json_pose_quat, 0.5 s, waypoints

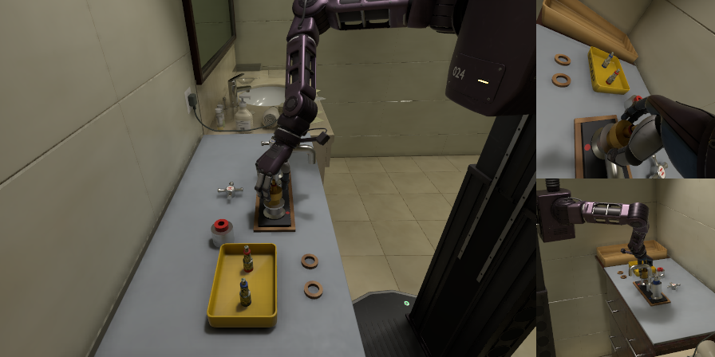R 453 -93 915, -1 -1 -100, 79 61 -2, 47, tips 13 10 105, 20 69 105, 5 69 106, -8 34 55, -18 33 50. Base. Camera 504 477 1321, -5 -84 -54, -100 8 -3
{"arm": {"position": [0.453, -0.093, 0.915], "rotation": [0.002, -0.439, -0.898, 0.009], "gripper": 0.047, "thumb": [0.013, 0.010, 0.105], "index": [0.020, 0.069, 0.105], "middle": [0.005, 0.069, 0.106], "ring": [-0.008, 0.034, 0.055], "little": [-0.018, 0.033, 0.050]}, "base": [0.000, 0.000, 0.000]}

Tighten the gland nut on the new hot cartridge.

{"arm": {"position": [0.457, -0.093, 0.915], "rotation": [-0.001, -0.292, -0.956, 0.000], "gripper": 0.046, "thumb": [0.013, 0.009, 0.105], "middle": [0.005, 0.070, 0.106], "ring": [-0.008, 0.034, 0.056], "little": [-0.017, 0.033, 0.050]}}
